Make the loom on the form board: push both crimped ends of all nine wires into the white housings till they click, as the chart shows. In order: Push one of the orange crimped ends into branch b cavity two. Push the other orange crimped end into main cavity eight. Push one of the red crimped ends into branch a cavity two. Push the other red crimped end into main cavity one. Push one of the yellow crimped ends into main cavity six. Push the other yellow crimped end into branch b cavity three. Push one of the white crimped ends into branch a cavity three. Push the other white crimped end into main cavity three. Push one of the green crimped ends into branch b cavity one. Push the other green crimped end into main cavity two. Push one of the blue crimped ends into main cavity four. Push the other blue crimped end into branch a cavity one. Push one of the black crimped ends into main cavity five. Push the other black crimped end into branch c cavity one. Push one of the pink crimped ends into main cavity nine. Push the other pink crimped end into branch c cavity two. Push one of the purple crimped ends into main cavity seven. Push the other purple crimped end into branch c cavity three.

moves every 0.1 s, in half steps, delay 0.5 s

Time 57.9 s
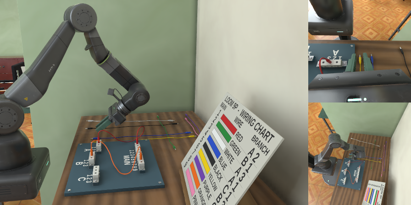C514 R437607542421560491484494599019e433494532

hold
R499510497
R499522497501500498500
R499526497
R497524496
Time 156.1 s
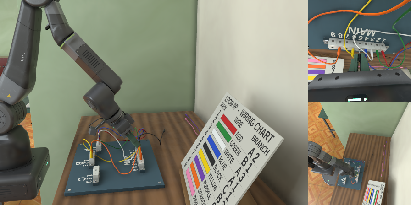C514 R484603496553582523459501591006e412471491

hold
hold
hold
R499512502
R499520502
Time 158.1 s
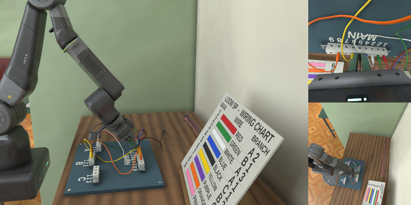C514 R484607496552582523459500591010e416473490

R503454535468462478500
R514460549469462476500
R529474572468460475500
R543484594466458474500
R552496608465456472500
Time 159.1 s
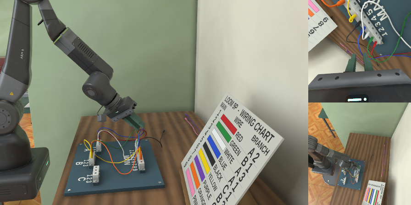C514 R490592519568570520429558540019e404468503

R524500552461454474500
R522498546461454474500
R519500543463454475500
R518500540465454476500
R517500537466454474500
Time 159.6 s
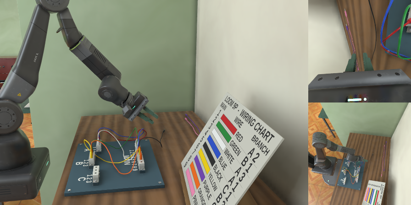C514 R501593542575561526441579485019e413475516

R516500537464452474500
R516500537467452473500
R518500536468452473500
R518502536468452473500
R518502536469452472500
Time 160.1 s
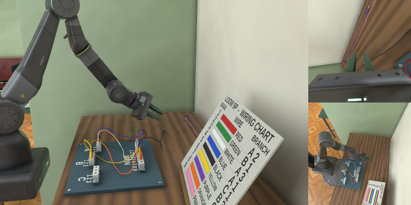C514 R507593554574555539478575438019e419480522

R517506537471450473500
R516514537471450473500
R516522539471448473500
R516530539473448473500
R517546537475448474500
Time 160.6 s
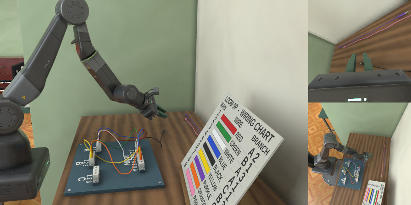C514 R513594565566552555528550418019e427485523

R517556537476450475500
R513552533481458480500
R509538522486468487500
R504520511493482492500
hold
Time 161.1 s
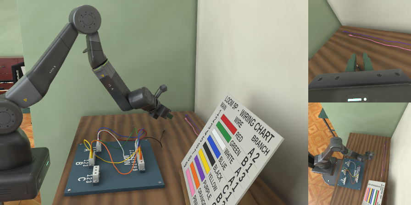C514 R518602576548554569574516435019e440495523

hold
hold
R488458492505488494500
R474414485508476488500
R464386478510470485500
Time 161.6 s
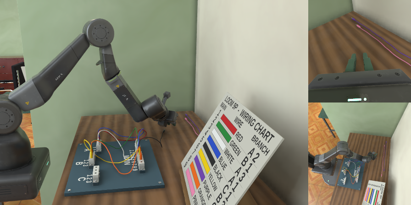C514 R520611581537558573589500455019e448503524

R461378479511466481500
R462376477511462478500
R460378476509460478500
R459386474504456478500
R460400467500450478500
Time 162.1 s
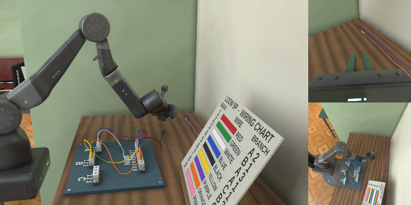C514 R515596579530551580595495468019e443495516

R463434457494446484500
R466470452489442490500
R472494453486444493500
R477508456481450498500
R480524455475448501500
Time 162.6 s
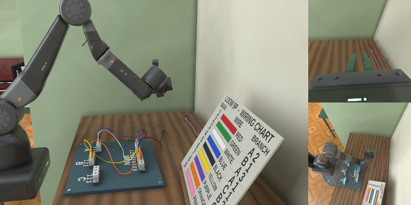C514 R505565572506543590597475506019e433483503

R485544453472448507500
R499574466479462512500
R513598482486476515500
R520606492492486516500
R521604494496494513500
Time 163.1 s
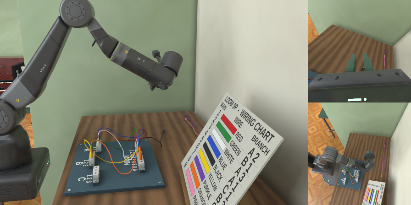C514 R498564560466557574580476555019e440488498

R520600496495496511500
R520594496496496509500
R519586498496496507500
R515574496498496504500
R507542499499498502500
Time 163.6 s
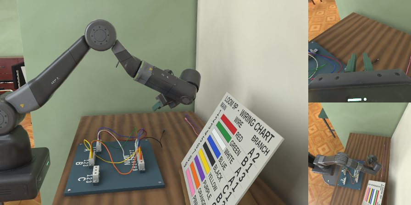C514 R502590554443559557568494573019e458509500

hold
R498498499
hold
R499494502
R500468509501504494500
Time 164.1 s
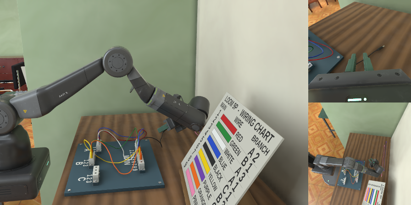C514 R506611554437557554565500576019e468528501

R501440516503508488500
R502418528507520486500
R504416538507534486500
R505440540507550490500
R505472540508558497500
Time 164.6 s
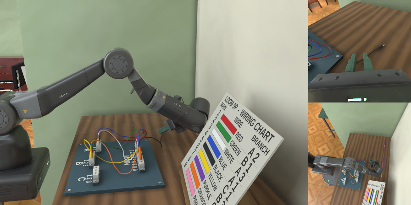C514 R507608554439558555566499575019e467526501

R505494536505558503500
R504506533500554504500
R504516533496556505500
R505530536493560505500
R504554533488556510500
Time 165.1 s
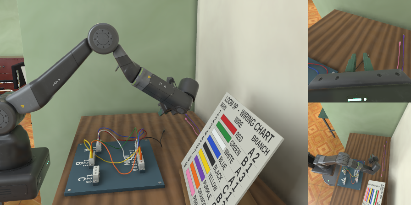C514 R508591564469559575588488546019e454504501

R502574528487548514500
R501570521488532510500
R499554511492518507500
R500530504496510503500
hold
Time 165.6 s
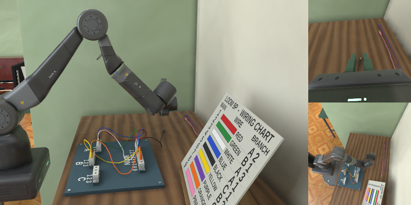C514 R510599573507562578600495495019e446496509

R498498499498500499500
R498498499
hold
hold
hold
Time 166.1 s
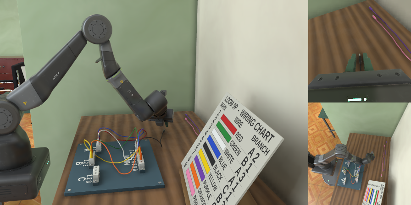C514 R510611576516567572598500478019e448500515

R498510499
R499522497502500501500
R501528498
R501524498
R498516499501500498500
R498510499
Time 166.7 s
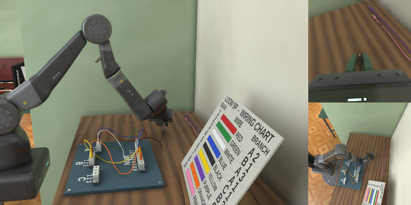C514 R510612576516568572598500478019e448501515

hold
hold
R498498499500500500481
hold
hold
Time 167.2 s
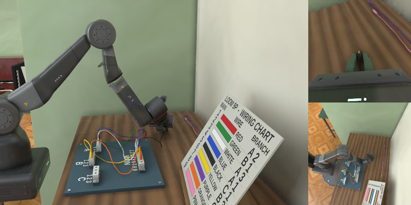C514 R510618576516567573598500478019e451505516

hold
hold
hold
R492474485500508500500
R484446470500518500500
R474426458498526499500
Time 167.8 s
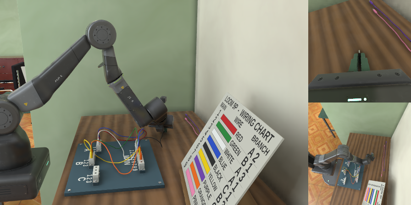C514 R510618576516567573598500478007e451505516

R472420453496534498500
R472414448497540496500
R469410445499542497500
R468408442499544497500
R466404441499544497500
R465400439496538494500
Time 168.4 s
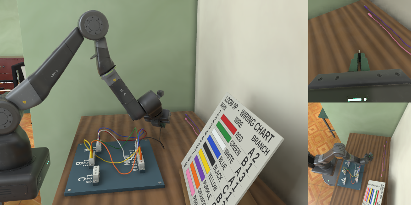C514 R507606569527567569593499463007e438490513

R464398433492532489500
R458404422482528487500
R452410412474526490500
R446424400472530493500
R443436392477536498500
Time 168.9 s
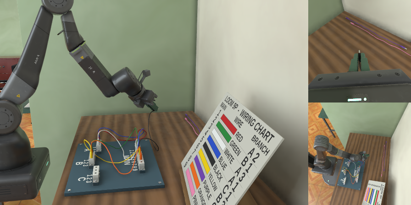C514 R498580554554566552572497430007e407470507

R447442394495546506500
R450450402515554514500
R454462413526556519500
R459474420532556522500
R461488425532554527500
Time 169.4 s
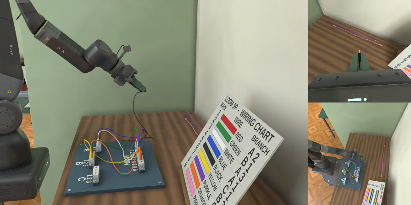C514 R485557530570567522549476416006e373462492

R462504428532552529500
R464516431533550532500
R467524435533550534500
R468528438533548534500
R470528439535548533500
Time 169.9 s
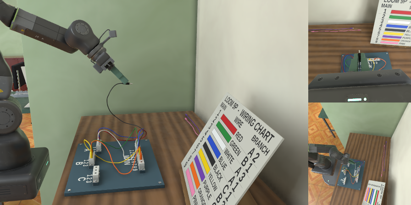C514 R472547505564577502505499400006e353463484

R470526439538548532500
R471526441539548530500
R473526442540546528500
R474530445541544526500
R474540449542542527500
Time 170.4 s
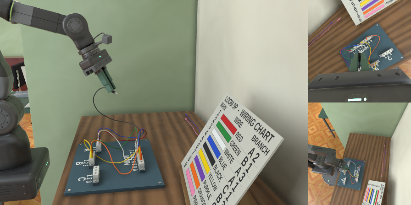C514 R462552487540592505457524413006e354463489

R476556457543540530500
R487584472541530534500
R494608486539520539500
R498614495533514538500
R498606499526508533500
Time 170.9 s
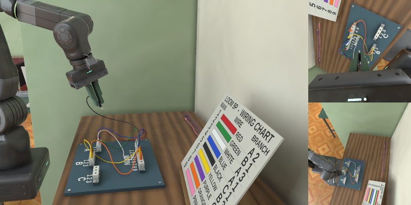C514 R454560472522593529418534453007e370462490

R499590502519504525500
R499572502511502519500
R497556501506500514500
R497542501505500512500
R497524501
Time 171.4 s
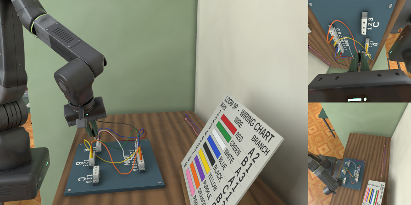C514 R451586466502581558402514483007e406470471

hold
hold
hold
hold
hold
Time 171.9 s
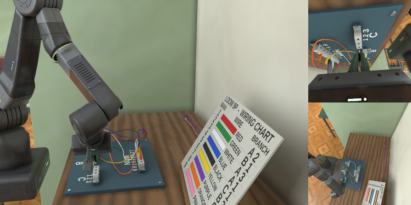C514 R451603466490574566401500485007e422480462

R498498504
R500500504
R498500504
hold
hold
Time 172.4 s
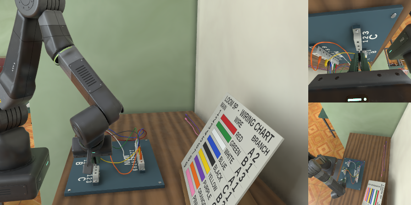C514 R451603466490575566401500485007e421480462

R499498502
R499500502
R499504502
R499508502
R499510502
R499510502
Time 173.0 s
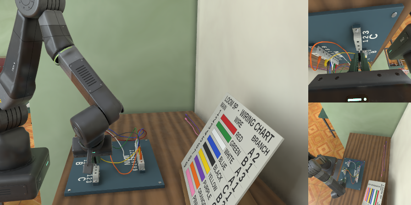C514 R451603467490575566401500485007e422480462

hold
hold
hold
R499508502
R499514502
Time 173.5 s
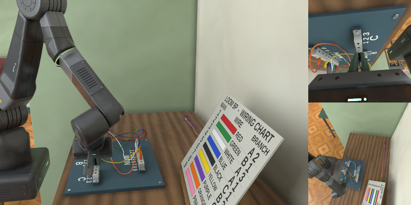C514 R452605467490574566401500485007e423481462

R499518502
R499520502
R499514502
R499512502497500501512
R499506502
R499500502
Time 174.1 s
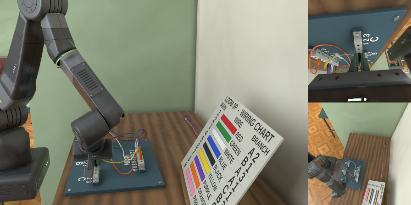C514 R451606467490574567401500485007e425482461

hold
hold
R499498502498500499500
hold
R497498501
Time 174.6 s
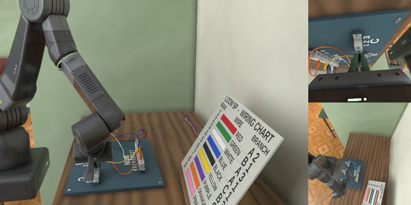C514 R452607467490574567401500485007e425483460

hold
hold
hold
R506478487493500496500
R515456474486498493500
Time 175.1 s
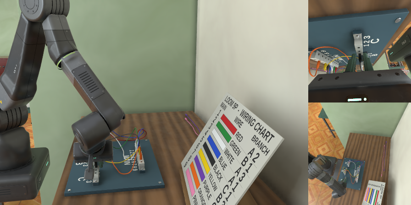C514 R452607467490575566401500485019e425482461

R528444480479490497500
R542444496473482500500
R555450511470476503500
R565460523469474505500
R579474539464470509500
R592486549459470511500
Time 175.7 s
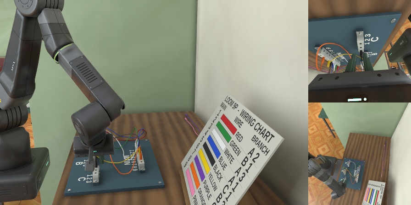C514 R455600463490581558402501482019e419477466

R599498557455472509500
R598504559454476507500
R599504562452482503500
R600504560451486496500
R602506561452490490500
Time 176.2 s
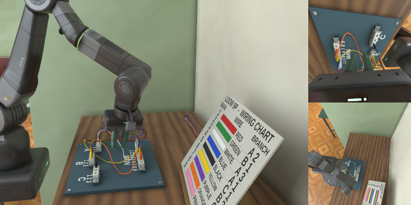C514 R475590470473593524410484459019e424477482

R602506561451494487500
R603506562452496481500
R606506561452498475500
R606506561454502466500
R606508561456504463500
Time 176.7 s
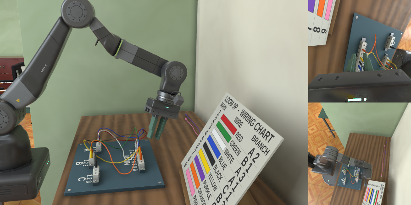C514 R504591487472593476417464457019e441490503

R603520557459506460500
R598536550465508458500
R582556538472506462500
R565568527480506468500
R548564517487504476500
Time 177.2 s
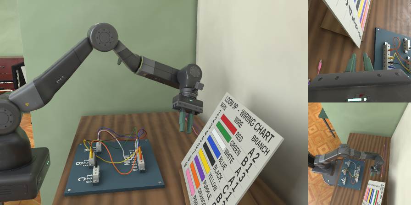C514 R533593505493577437408470474019e454513524

R535550510492502480500
R519526502
hold
hold
hold
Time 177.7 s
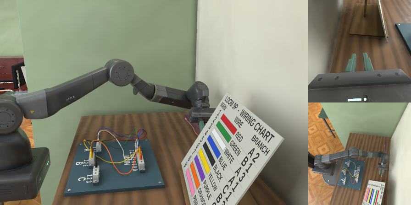C514 R554607516510559420401495484019e465547535

hold
hold
R498500495
hold
hold
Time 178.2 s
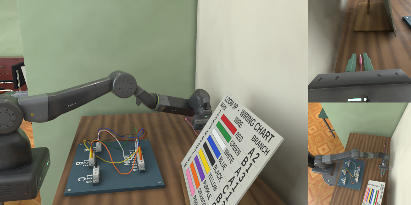C514 R557610517512557419401500485019e466553536

hold
R497510496
R497522496501502498500
R497526496
R497522496
R497516496
R496510498
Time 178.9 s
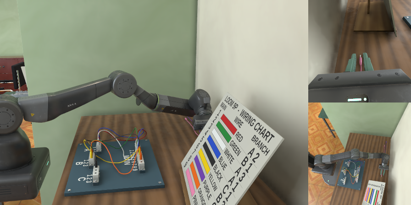C514 R557611516513557419401500484019e466553536

hold
hold
R498498499500500500481
hold
hold
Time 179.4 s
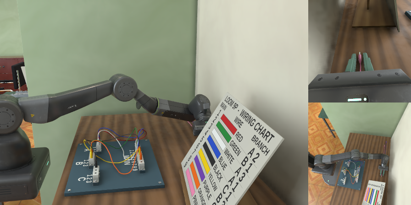C514 R557617516512557419401500485019e467557536

hold
hold
hold
hold
hold
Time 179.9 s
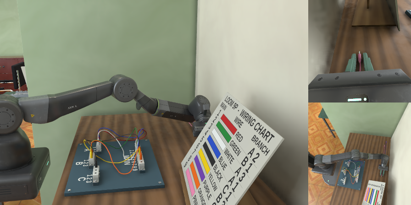C514 R556618516512557419401500485008e467557536

R474476494500498509500
R449454491500496518500
R427440489502496523500
R413444487504496529500
R403448484507496532500
R395450482510496534500
R389450481514498531500
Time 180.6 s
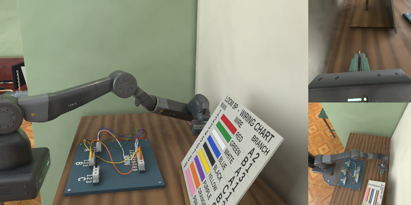C514 R551613515510558419402494484006e465546536

R387450481517498528500
R391456472530502530500
R403464462543506530500
R431476455551512523500
R456488454553514515500
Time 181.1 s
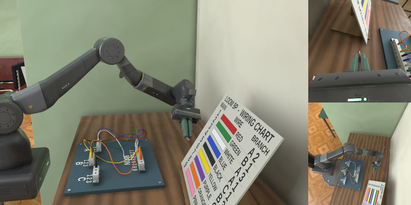C514 R525599511497565424408468477006e452514532

R468496451557516510500
R469496449562518506500
R468494447564518500500
R467492444563520493500
R467490444562524488500
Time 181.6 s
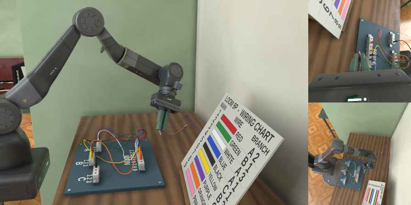C514 R503591501477586454414460467006e439492516

R466492446561526485500
R466502446556528481500
R471514450550530480500
R480536468536522491500
R489554486521512503500
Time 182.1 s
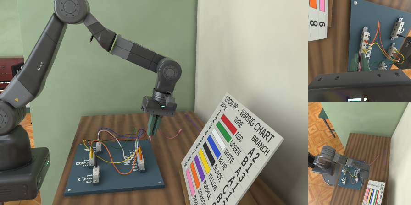C514 R494590486477596515407483466006e432482492

R495558497510504507500
R497546501504502506500
R497524501
R497506501501500503500
hold
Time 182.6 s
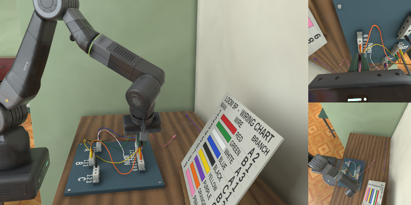C514 R488597475494584555401503485006e431483474

hold
hold
hold
R498498504
hold
